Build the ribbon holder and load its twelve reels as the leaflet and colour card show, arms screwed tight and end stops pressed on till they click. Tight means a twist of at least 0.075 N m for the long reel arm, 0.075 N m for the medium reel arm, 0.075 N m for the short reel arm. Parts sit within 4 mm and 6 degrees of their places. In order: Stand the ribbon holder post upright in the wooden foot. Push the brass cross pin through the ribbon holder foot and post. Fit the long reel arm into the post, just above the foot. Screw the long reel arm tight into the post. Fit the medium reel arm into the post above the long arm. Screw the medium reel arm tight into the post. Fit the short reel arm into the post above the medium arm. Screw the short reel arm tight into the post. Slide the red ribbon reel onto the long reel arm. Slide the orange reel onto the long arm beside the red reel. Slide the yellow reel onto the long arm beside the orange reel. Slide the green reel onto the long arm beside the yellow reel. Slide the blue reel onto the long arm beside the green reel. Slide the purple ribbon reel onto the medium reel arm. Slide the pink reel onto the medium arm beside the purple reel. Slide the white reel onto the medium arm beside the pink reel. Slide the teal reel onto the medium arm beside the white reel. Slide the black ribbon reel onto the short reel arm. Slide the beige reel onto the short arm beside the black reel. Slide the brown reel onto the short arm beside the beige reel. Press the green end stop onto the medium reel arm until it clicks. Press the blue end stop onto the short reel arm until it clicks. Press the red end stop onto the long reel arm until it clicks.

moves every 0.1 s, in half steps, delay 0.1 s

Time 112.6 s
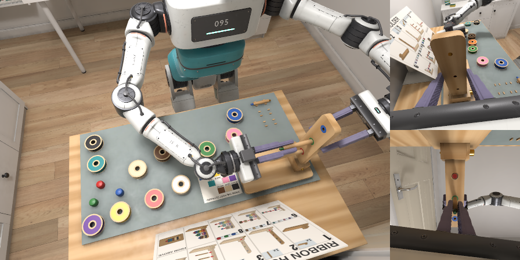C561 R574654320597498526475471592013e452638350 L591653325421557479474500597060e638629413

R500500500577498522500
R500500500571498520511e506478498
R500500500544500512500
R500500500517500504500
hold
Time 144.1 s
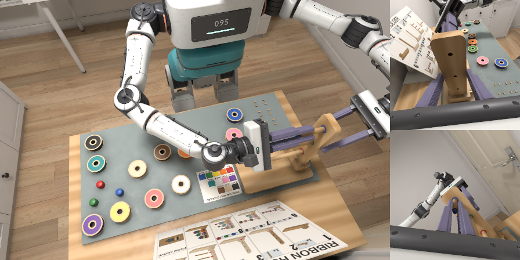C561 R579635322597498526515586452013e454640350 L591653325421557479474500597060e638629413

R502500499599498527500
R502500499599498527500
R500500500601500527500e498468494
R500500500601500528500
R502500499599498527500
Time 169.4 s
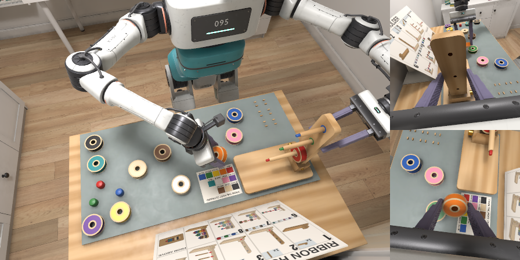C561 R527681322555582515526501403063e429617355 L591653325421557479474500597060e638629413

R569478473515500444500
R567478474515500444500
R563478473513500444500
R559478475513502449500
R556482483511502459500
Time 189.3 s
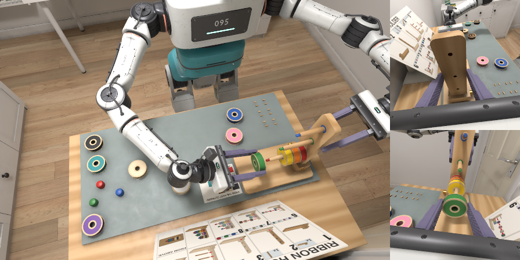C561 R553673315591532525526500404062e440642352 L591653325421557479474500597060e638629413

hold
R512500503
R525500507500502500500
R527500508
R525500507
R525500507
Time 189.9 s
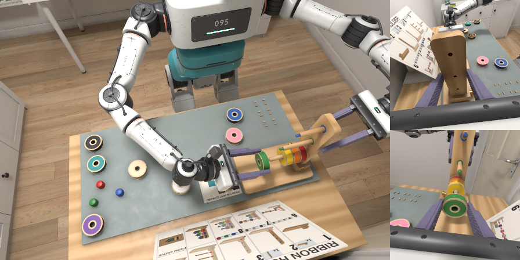C561 R558673316591532524526500403062e443642352 L591653325421557479474500597060e638629413

R529498507
R536498508
R542500512
R537500510
R527500506
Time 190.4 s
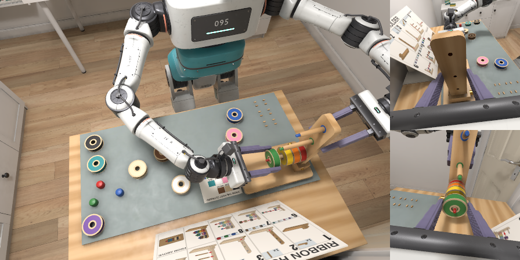C561 R568673319591532525526501403062e449642351 L591653325421557479474500597060e638629413

R514500503
R507500501500500500514
R503500501
R503498501
hold
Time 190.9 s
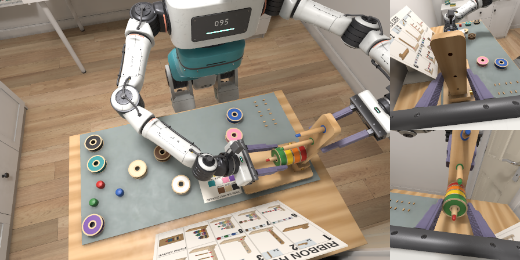C561 R570673319591532524526501403076e451642350 L591653325421557479474500597060e638629413

hold
hold
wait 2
R476502495
R450502491498500501500
R421504499493496509500
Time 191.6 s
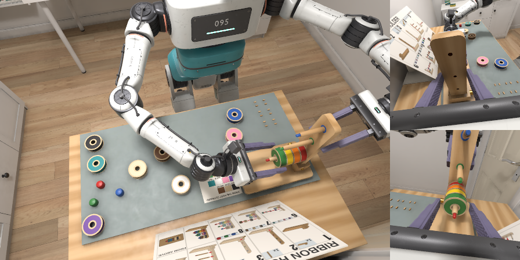C561 R565673319591533524525500403076e447642351 L591653325421557479474500597060e638629413

R406506519485492522500e425452508
R416506549476488536500
R436508575469486546503
R451512588466484552500
R457514592466482554500
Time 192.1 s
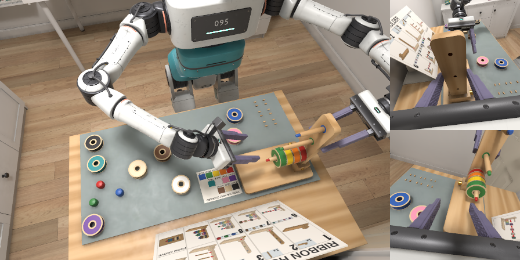C561 R545675333572566521537489408076e431622354 L591653325421557479474500597060e638629413

R467518595469480555500e535390507
R478522596472478556500e565394505
R488528599473476555500e596404505 L500500500
R494530598475476554500e622416511
R498528592478478551500e632430520
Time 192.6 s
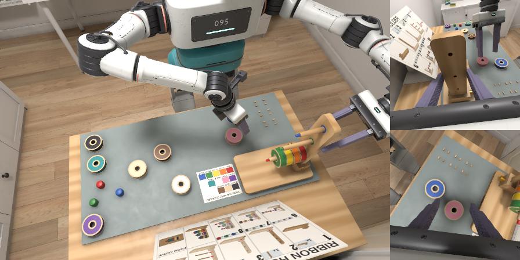C561 R540682359527596509561490421079e450595356 L591653325421557479474500597060e638629413

R501524580482482545500
R503516558487486532500
R502510536493490520500
R499504518
hold
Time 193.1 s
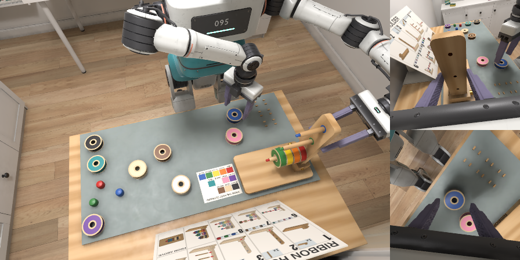C561 R540686373500600500571500429079e473588361 L591653325421557479474500597060e638629413

R501500502
hold
hold
hold
R500514500
R500530500
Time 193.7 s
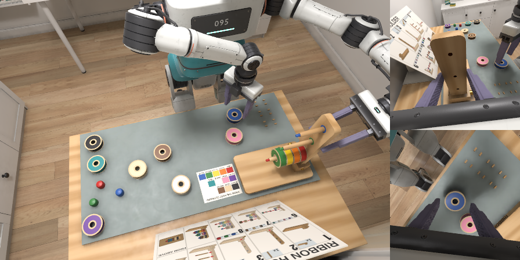C561 R540687373501600500570500429079e473588361 L591653325421557479474500597060e638629413

R500542500
R500548500
R500538500
R499524498
R502512499
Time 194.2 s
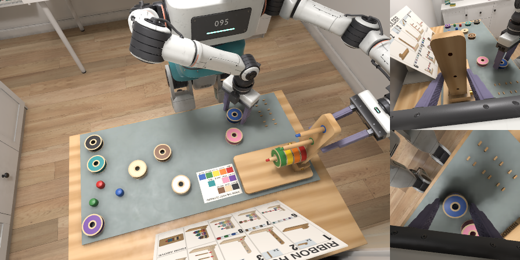C561 R540697373501600500571500429079e476593359 L591653325421557479474500597060e638629413

R500508500498500501460
R500504500499500503460
R500502500500500500460
hold
hold
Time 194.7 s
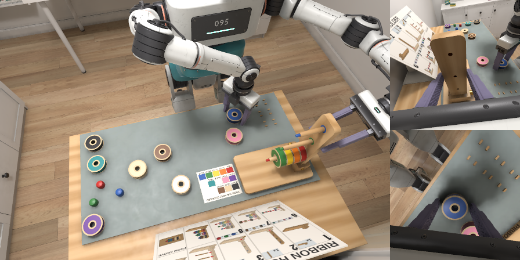C561 R541698373500600500571500429063e477594359 L591653325421557479474500597060e638629413

R500500500500500500460
R500500500500500500490
R500500500500500500490
R500500500500500500490
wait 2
R500476500
R500454496503502497500e476478506
R505450476510506483500
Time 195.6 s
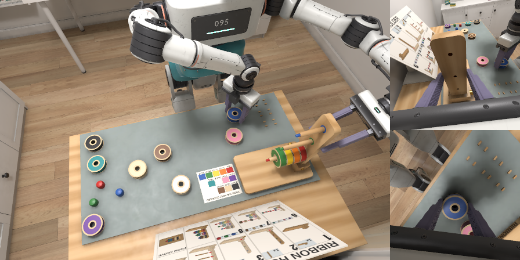C561 R541693373501600500570499429063e474591359 L591653325421557479474500597060e638629413

R509456455519508468500
R512468441526512459500
R515480433530514452500
R515486428529514451500
R512486427529514451500
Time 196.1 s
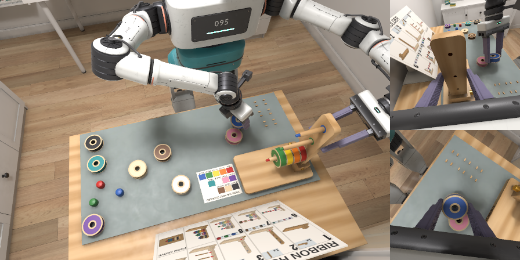C561 R544685357540589521560492420063e445607353 L591653325421557479474500597060e638629413

R512484427529516451500
R512482427528516449500
R512480425528516449500
R511478424529516451500
R509478424529516451500e495584509
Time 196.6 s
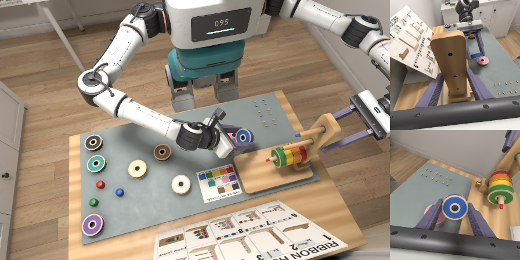C561 R547679335581549533541492409063e431634354 L591653325421557479474500597060e638629413

R507478425526516450500
R507476425526516450500
R506478428526514454500
R512482441523512462500
R519486459518510471500
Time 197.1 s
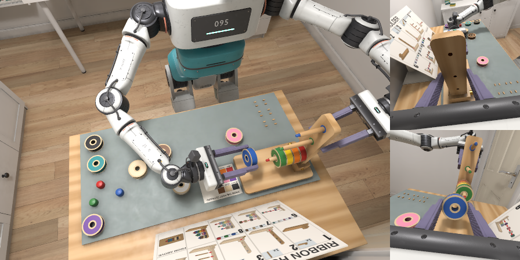C561 R549674316596504527527499404063e438654356 L591653325421557479474500597060e638629413

R527490482510506483500
R532496499
R523498503
R510500502500500500500
hold
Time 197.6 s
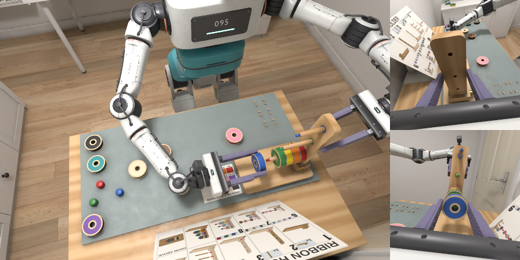C561 R554673315597499526526501403063e444657356 L591653325421557479474500597060e638629413

R498500501
R501498502
R511498504
R522498506
R525500507
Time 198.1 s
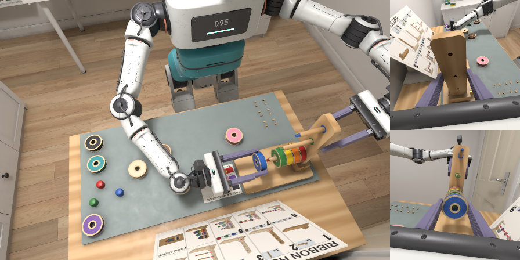C561 R556672316597498526526501403063e445657356 L591653325421557479474500597060e638629413

R525500507
R525500507
R525500507
R525500507
R522500506
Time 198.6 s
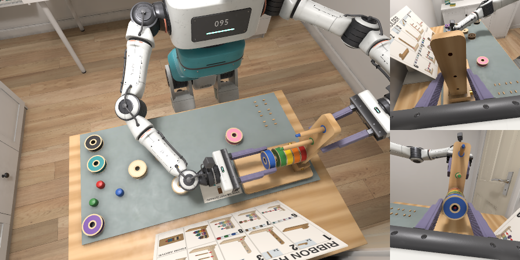C561 R563672318597498526526500403063e449658355 L591653325421557479474500597060e638629413

R514500503
R507500501500500500513
hold
hold
hold
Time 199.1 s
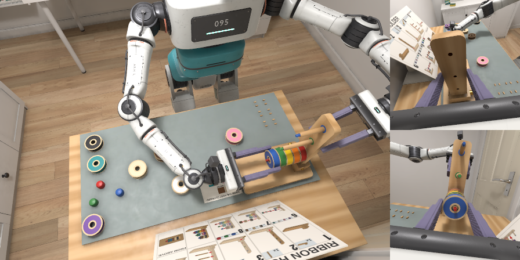C561 R565672318597499526526501403070e451658355 L591653325421557479474500597060e638629413

hold
R500500500
hold
hold
hold
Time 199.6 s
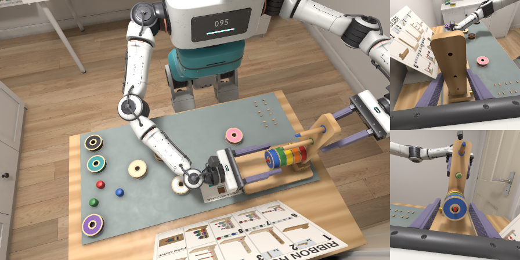C561 R565672318597499526526500403076e451658355 L591653325421557479474500597060e638629413

R480500493498500501500
R453500487496498502500
R422504479489494509500e463472494
R399510472479490518500e459456491
R386512468470484526500e470444487
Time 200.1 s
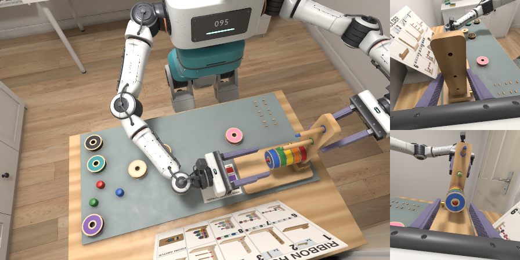C561 R550673314595508529530494405076e443653354 L591653325421557479474500597060e638629413

R382516468463480531500e484438483
R378518465458478535500
R376518464457476536500
R375518462457476536500
R377518461459478537500
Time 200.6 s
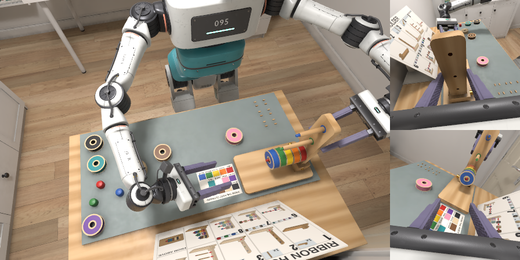C561 R513678303578552536555472421076e440637351 L591653325421557479474500597060e638629413

R374516460459478537500
R373516458457478538503
R373516457457478538500
R372514455457478536500
R372512455457478536500
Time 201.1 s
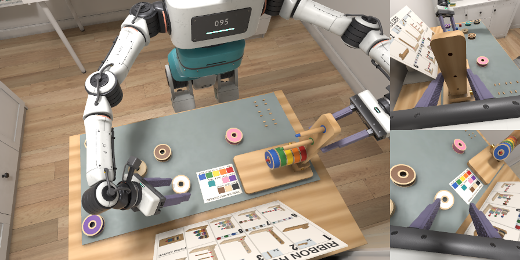C561 R482682293552582523576467444077e436626352 L591653325421557479474500597060e638629413

R371510453457478538500e456462514
R373510452459478537500
R373508452458478535500
R372506450458478535500
R374504449458480535500
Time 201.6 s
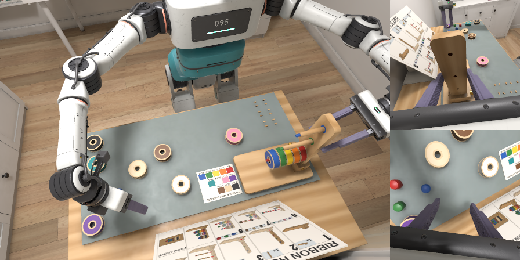C561 R447684280519598494594480473079e422619358 L591653325421557479474500597060e638629413

R382502453460480534500
R394500456463482531500
R420500467473488523500
R449500478482492514500
R476498491490496507500
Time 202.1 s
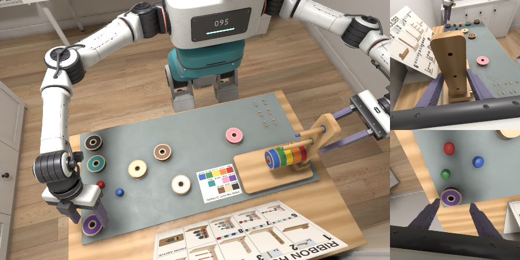C561 R421684270497594467600500491079e410619366 L591653325421557479474500597060e638629413

hold
R500500500
hold
R500504500
R500516500
R500530500
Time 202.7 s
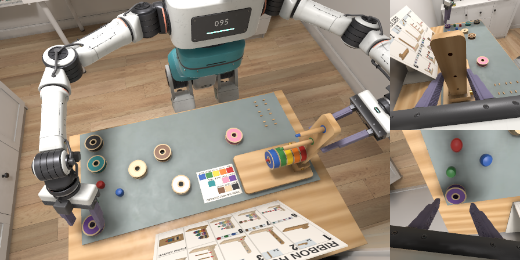C561 R421685270497594466600500491079e409620367 L591653325421557479474500597060e638629413

R500542500
R500548500e503508497
R500538500
R500522500
R501514502
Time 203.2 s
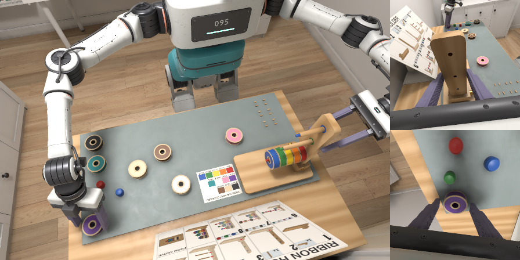C561 R421695270497594466600500491079e409622366 L591653325421557479474500597060e638629413

R500508500500500500460
R500502500501500502460
R500502500500500500460
R500500500500500500460
R500502500500500500490
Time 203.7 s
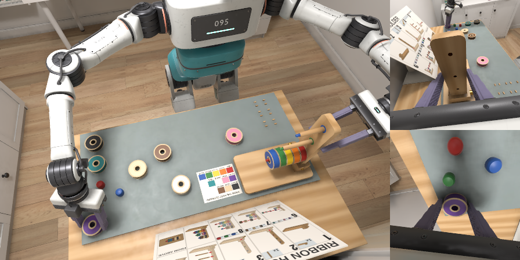C561 R421697270497594466600500491063e409623366 L591653325421557479474500597060e638629413

R500502500500500500490
R500502500500500500490
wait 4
R503480501
R510458502503502497500
R539444514511508491500
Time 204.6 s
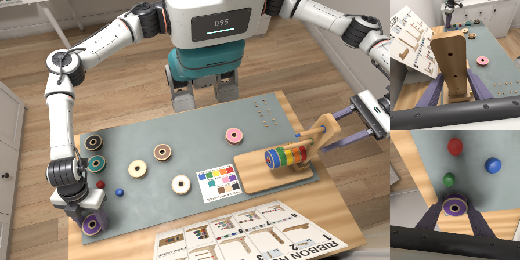C561 R421694270497594466600500491063e409621366 L591653325421557479474500597060e638629413

R573444528521514482500
R599456538527520477500
R612470543532524473500
R617476546534524472500
R619476545536524472500
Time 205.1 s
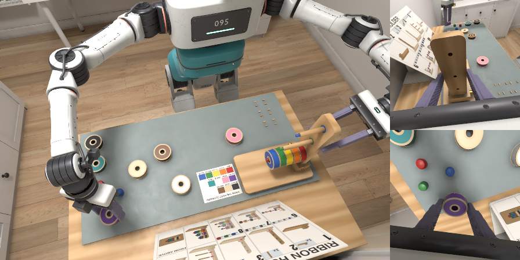C561 R444682279512598487595485472063e420617360 L591653325421557479474500597060e638629413

R619474545536524472500
R621474544534524472500
R619474545534524472500e539500485
R619472545533524471500
R618470541533524471500
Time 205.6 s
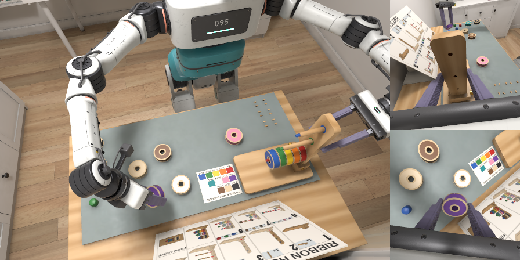C561 R477675291537592513580476445063e431617354 L591653325421557479474500597060e638629413

R619470540533524471500
R619468540533524471500
R619468540533524471500
R619468538533524471500
R619466538534524472500e504516500
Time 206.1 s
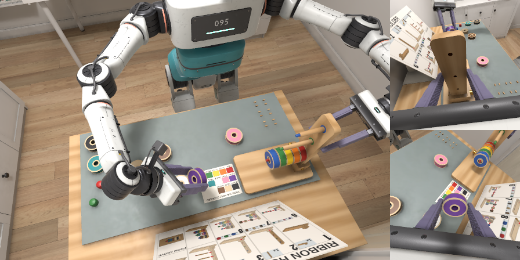C561 R510667302564572527558478421063e436623352 L591653325421557479474500597060e638629413

R618466537533526471500
R617466535533526471500
R614466534531524471500
R609468532530524474500
R589476525522518480500
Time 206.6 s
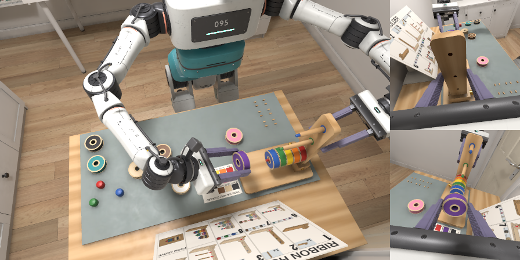C561 R542657312585544528534494406063e438630351 L591653325421557479474500597060e638629413

R569484518513512486500
R551492513506506493500
R536498508
R519500505499502498500
R507500501
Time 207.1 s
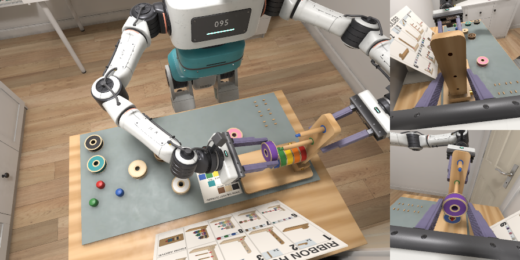C561 R558654316591534525527500404063e442632351 L591653325421557479474500597060e638629413

R500502500500500500500
hold
hold
R512500503
R525500507501500497500e517494495
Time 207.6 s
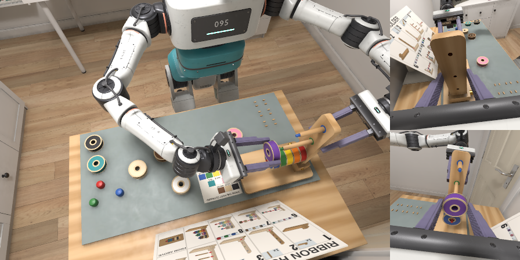C561 R559654316591533525526500403063e442632350 L591653325421557479474500597060e638629413

R532500508e520494496
R530500509e520498496
R534500509e521500498
R541500511e525500498
R549500514
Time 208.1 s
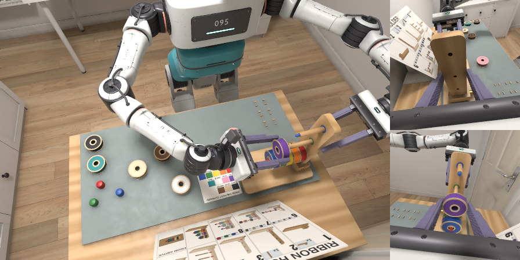C561 R567654319591532525526500404063e449632349 L591653325421557479474500597060e638629413

R554498514
R555498516
R555498516500502500500
R545500513
R534500507
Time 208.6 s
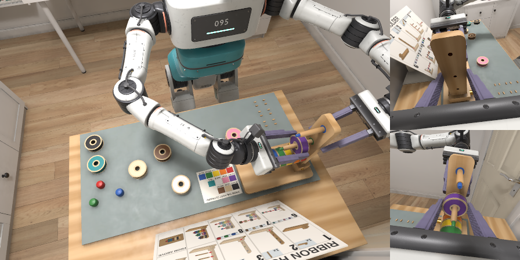C561 R582654323591532525526501403063e459631349 L591653325421557479474500597060e638629413

R519500503
R508500503500500500513
R503500501
R503500501
hold
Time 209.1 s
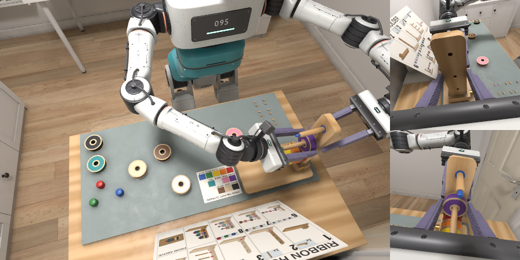C561 R586654324591532525526500403068e462631349 L591653325421557479474500597060e638629413

hold
hold
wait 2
R478500494
R449500487
R420504480500500504500
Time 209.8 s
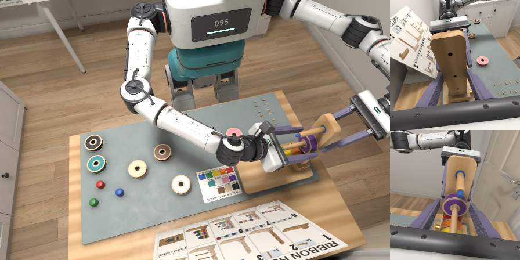C561 R582654323591533524526500403076e457631349 L591653325421557479474500597060e638629413

R401510482496498511500
R400522495491496524500
R409534511485496537500e447438508
R436540528484494548500
R458544540482494555503
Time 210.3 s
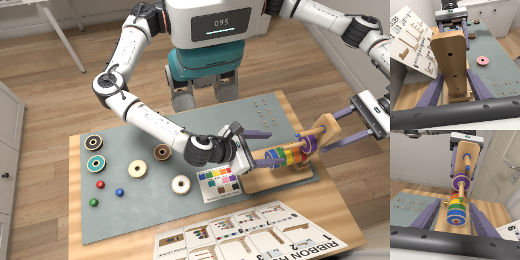C561 R558660322582553522527498404076e442620351 L591653325421557479474500597060e639628413

R471548545479494559500
R473544544479494557500
R471542543479494557500
R471540543479494557500e575422522
R471536543479494557500
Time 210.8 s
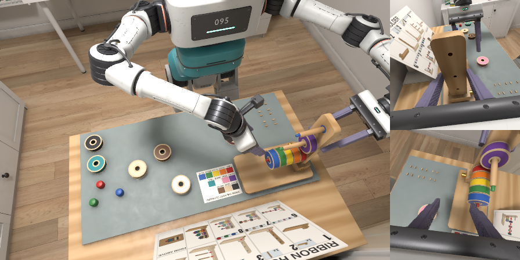C561 R550672334542590512534497406079e454598354 L591653325421557479474500597060e638629413

R470534541479494557500
R469534539479496557500
R469532539481496556500
R473526538483494551500
R476522534484494544500
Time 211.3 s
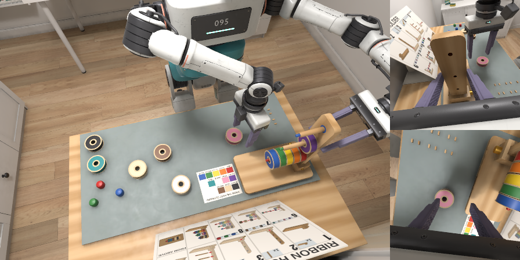C561 R541681345490599494540498408079e481588363 L591653325421557479474500597060e638629413

R482516525488496533500
R489510515492498521500
R494506507
R499502503499500503500
hold
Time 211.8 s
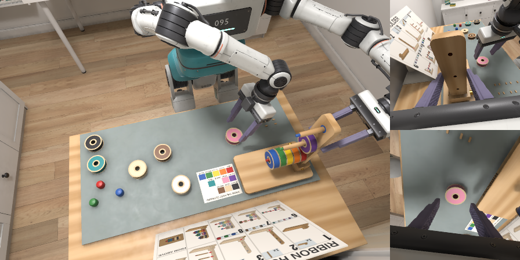C561 R538684350469594485542500409079e491589367 L591653325421557479474500597060e638629413

hold
R500516500
R500532500e500526485
R501544502e503536481
R501548502e508530488
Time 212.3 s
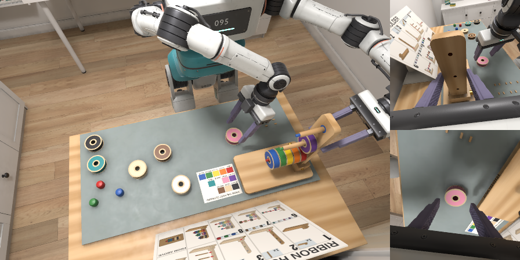C561 R538689350469594486542500409079e492593365 L591653325421557479474500597060e638629413

R500538500e507524491
R500524500e500522489
R500512500e495518489
R500506500502500499460e494512492
R500504500500500500460e498508494
